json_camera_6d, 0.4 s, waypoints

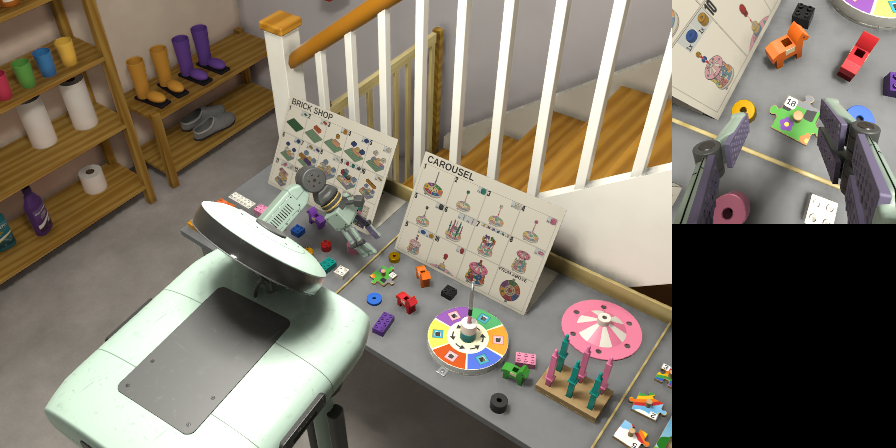R 95 49 1926, 66 68 33, -33 65 -68, 60. Base. Camera 1448, -6 -74 -67
{"arm": {"position": [0.095, 0.049, 1.926], "rotation": [0.674, -0.344, -0.653, -0.330, 0.651, -0.684], "gripper": 0.060}, "base": [0.000, 0.000, 0.000]}

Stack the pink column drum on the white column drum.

{"arm": {"position": [0.037, 0.024, 2.019], "rotation": [0.680, -0.340, -0.650, -0.326, 0.654, -0.683], "gripper": 0.060}, "base": [0.000, 0.000, 0.000]}
